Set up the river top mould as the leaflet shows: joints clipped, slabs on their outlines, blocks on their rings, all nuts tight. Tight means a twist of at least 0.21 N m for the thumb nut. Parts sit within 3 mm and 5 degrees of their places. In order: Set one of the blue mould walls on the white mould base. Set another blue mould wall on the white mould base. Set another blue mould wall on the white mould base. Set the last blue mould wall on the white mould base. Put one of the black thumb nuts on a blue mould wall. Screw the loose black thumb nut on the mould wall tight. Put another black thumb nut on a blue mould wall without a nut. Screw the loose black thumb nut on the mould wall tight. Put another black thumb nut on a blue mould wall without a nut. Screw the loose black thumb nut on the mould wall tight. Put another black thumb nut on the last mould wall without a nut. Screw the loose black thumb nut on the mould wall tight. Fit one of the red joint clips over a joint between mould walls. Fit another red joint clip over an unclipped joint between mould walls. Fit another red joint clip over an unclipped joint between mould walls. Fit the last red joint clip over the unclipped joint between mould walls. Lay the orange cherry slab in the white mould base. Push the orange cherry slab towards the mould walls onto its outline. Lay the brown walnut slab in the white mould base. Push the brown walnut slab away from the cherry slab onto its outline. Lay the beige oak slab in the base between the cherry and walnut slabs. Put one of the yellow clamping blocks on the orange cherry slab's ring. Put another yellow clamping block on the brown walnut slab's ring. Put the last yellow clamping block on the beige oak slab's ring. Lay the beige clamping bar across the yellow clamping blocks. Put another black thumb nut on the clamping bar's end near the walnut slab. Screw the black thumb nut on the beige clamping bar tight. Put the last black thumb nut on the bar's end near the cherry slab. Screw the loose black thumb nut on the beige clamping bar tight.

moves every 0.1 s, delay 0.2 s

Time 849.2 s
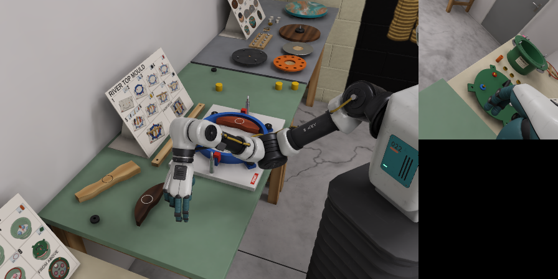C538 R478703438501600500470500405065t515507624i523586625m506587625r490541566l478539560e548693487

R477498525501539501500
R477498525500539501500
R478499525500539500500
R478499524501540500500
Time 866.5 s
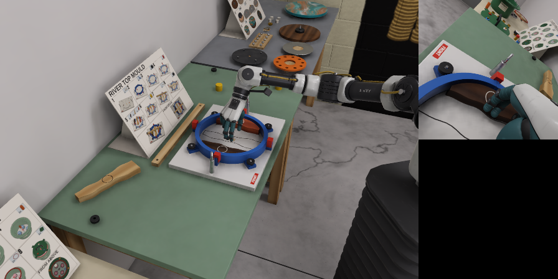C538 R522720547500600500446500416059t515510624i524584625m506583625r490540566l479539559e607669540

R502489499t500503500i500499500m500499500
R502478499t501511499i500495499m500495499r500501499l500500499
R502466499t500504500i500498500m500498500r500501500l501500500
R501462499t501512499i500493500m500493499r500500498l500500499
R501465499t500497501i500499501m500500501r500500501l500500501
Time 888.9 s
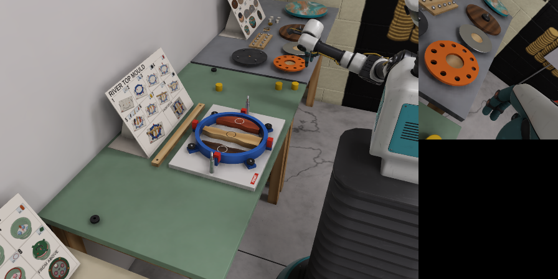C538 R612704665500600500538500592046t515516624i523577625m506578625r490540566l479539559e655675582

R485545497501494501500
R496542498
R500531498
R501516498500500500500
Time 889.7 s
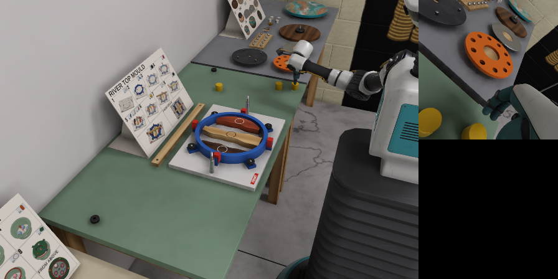C538 R604726664500600500528500596046t515516624i523577625m506578625r490540566l479539559e647685575

R501500499
R501502499
R500504498
R500503498
R501503498
R501503499501500500500
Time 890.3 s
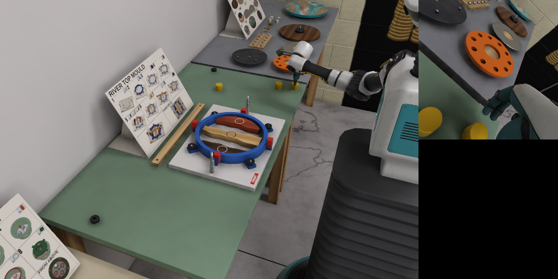C538 R604727664500600499528501596046t515516624i523577625m506578625r490540566l479539559e646686575

R501504499
R501504499
R500503498
R500503498
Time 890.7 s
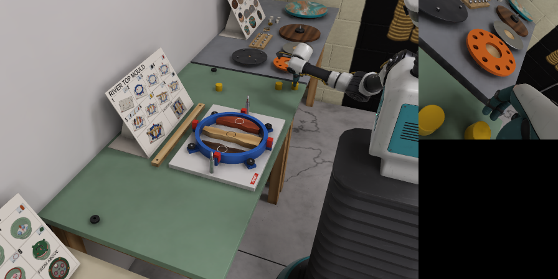C538 R604730664500600500528500596046t515516624i523577625m506578625r490540566l479539559e646687574

R500504498
R500504498
R500504498
R501503499
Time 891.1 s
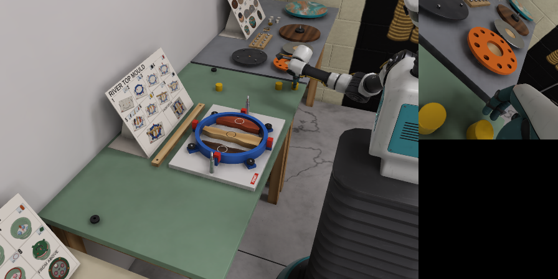C538 R604732664500600500528500596046t515516624i523577625m506578625r490540566l479539559e646688573

R501501499
hold
hold
Rt500505500i500495500m500495500
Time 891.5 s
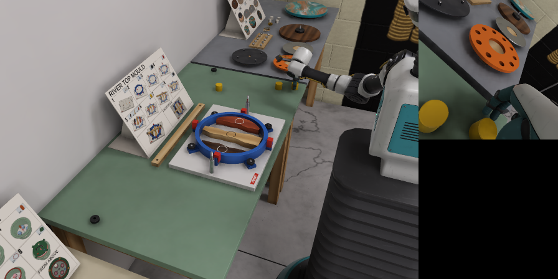C538 R604733664500600500528500596046t515516624i523577625m506578625r490540566l479539559e645688573

hold
Rt500505500i500495500m500495500
Rt500504500i500495500m500495500
Rt500504500i500495500m500495500
Rt500504500i500495500m500495500
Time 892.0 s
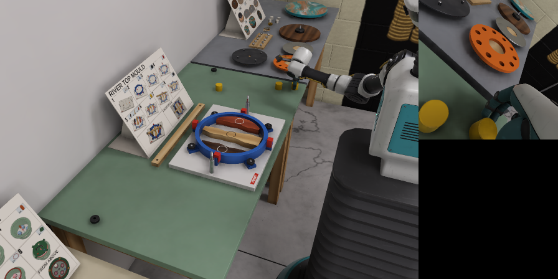C538 R604733664500600500528500596036t515521624i523572625m506572625r490540566l479539559e645688573

Rt500505500i500495500m500495500
Rt500501500i500499500m500499500
Rt500505499i500498499m500498499
Rt501510498i500497499m500497498r500500497l501501498
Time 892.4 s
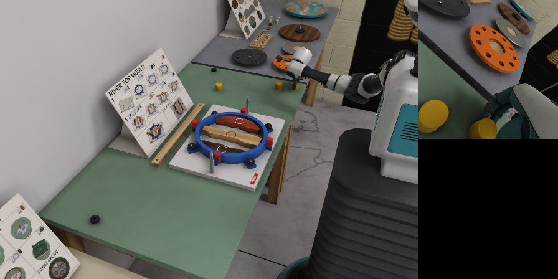C538 R604733664500600500528500596030t515523625i524568626m506568626r490540566l479539559e645688573

R500496499t501513497i499495499m500495498
R500485499i499495499r500500497l501500497
R500470499t501512497i499493498m500494498r500500497l500500498
R501454499l500500498
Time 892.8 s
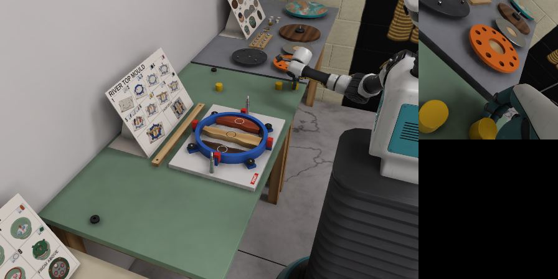C538 R604732664500600500528500596027t515525624i524568625m506568625r490540563l479540557e646688573

R500444498r500500497l500500498
R497440494500497500500i499494499m500494498r500500497l501501498
R491444488499493500500
R480458476499485500500r500501497l500501498
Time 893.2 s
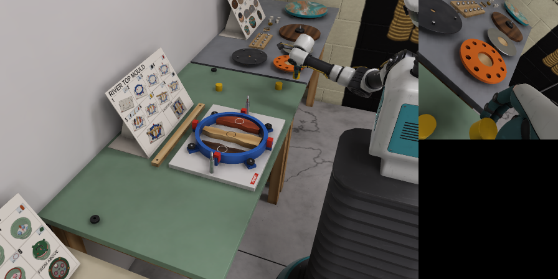C538 R603710663500600501526499597027t515525624i524567625m506567625r490540559l479540554e650681578

R470472464500477500500
R464487456500472500500
R462494454499470500500r499501499l500501498
R460498453499470500500
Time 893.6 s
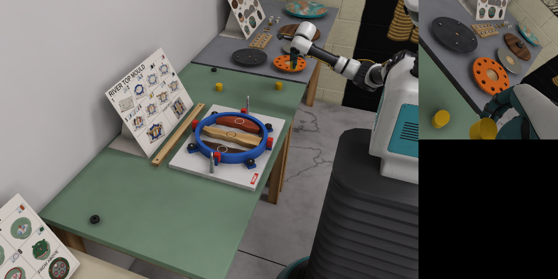C538 R593700651500600501501499600027t515525624i524567625m506567625r490541557l479541552e655679579

R460499453499470501500
R459499453499470501500r500502499
R460499454500470501500
R460499454500470501500
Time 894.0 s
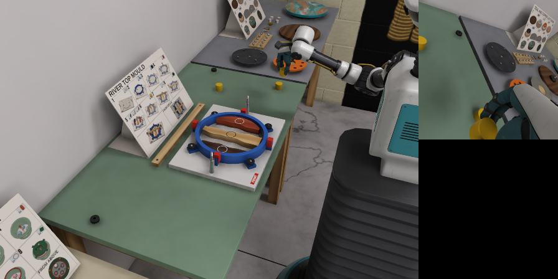C538 R578700633500600500461500592027t515525624i524567625m506567625r490542556l478542551e654684576

R460499453500470500500
R460498454499470500500
R460498454499470500500
R460498453500470501500
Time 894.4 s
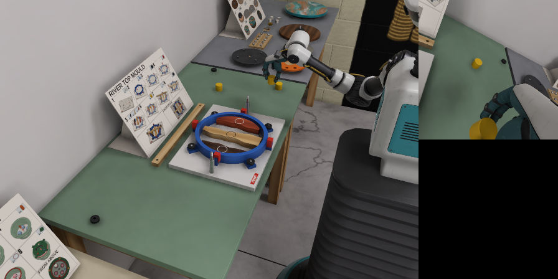C538 R562701616501600500428500569027t515525624i524567625m506567625r490543556l478542551e643692569

R460498453500470501500
R461498453500470501500
R461498453500470500500
R461500453500470500500
